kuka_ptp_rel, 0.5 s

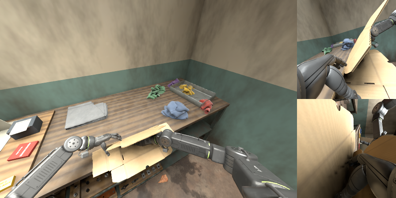R joints 35 42 -64 102 64 -25 -75, 505 -57 811, 70 19 -69, -21 98 5, 81, tips 9 -8 102, 18 90 104, 3 89 105, -11 90 102, -24 88 86. L joints 26 43 -40 98 96 -51 -25, 470 102 862, -19 -50 -84, -65 71 -28, 81, tips 13 11 103, 17 -83 106, 3 -90 105, -10 -90 102, -24 -88 86. Torso joints 726. Base. Head -13 36. Camera 136 -19 1412, 79 -18 -59, -22 -97 0

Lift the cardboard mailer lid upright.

R: GRIP(69.3)
R: SET_index({index_x -0.1, index_y -1.0, index_z -0.6})
L: PTP_REL {A1 6.76, A2 -2.81, A3 1.82, A4 -11.57, A5 7.94, A6 -8.19, A7 7.02}
